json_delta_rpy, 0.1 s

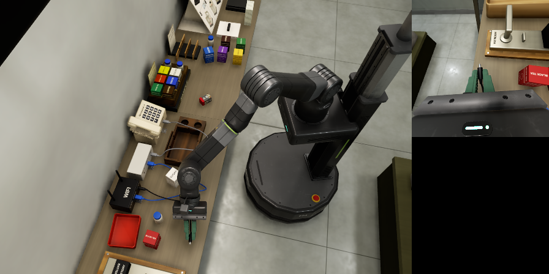R 644 517 107, 7 68 -73, 99 -15 -4, 10. Base. Camera 627 832 1253, -6 -52 -85, -99 11 0

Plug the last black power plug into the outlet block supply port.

{"arm": {"position": {"x": 3.6, "y": -5.3, "z": 3.1}, "rotation": {"roll": 1.6, "pitch": 0.6, "yaw": -3.9}, "grip": 0.00}}
